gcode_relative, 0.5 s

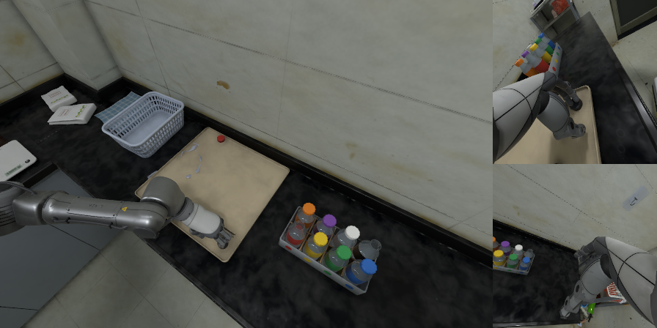R 631 -150 1207, 0 0 -100, 100 0 0, 104, tips 9 -10 133, 25 112 135, 7 113 135, -11 113 131. L 477 330 784, 0 0 -100, -63 77 0, 49, tips 13 -18 134, 26 -83 135, 7 -83 135, -11 -43 71. Base. Camera 451 71 1470, 33 50 -80, 81 -58 -3

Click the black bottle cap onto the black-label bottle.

T1 G91 G1 X-0.2 Y-0.3 Z0.1
T2 G91 G1 X-4.3 Y4.7 Z-3.1 A-0.1 B0.0 C-0.1 S49.7
T2 M100 (index) 0.0 -0.9 1.0
T2 M100 (middle) -1.0 -0.5 0.6
